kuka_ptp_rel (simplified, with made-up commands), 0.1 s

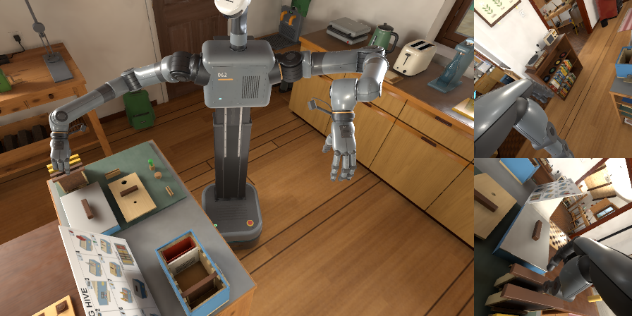R joints -37 55 42 75 102 -55 -76, 254 -759 136, 17 -21 -96, 97 22 12, 8, tips 17 29 124, 25 64 125, 6 44 75, -13 40 67. L joints 78 93 -60 106 -94 69 -144, 557 252 443, 0 0 -100, -100 0 0, 96, tips 17 13 122, 29 -106 123, 6 -107 125, -18 -107 121. Torso joints 821. Base. Camera 1123 -123 1088, -68 9 -73, 9 99 3

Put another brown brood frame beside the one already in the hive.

R: PTP_REL {A1 0.13, A2 -0.01, A3 -0.11, A4 -0.11, A5 -0.05, A6 0.04, A7 -0.06}
R: GRIP(8.4)
L: PTP_REL {A1 -0.03, A2 0.02, A3 0.00, A4 -0.03, A5 0.03, A6 -0.03, A7 -0.05}
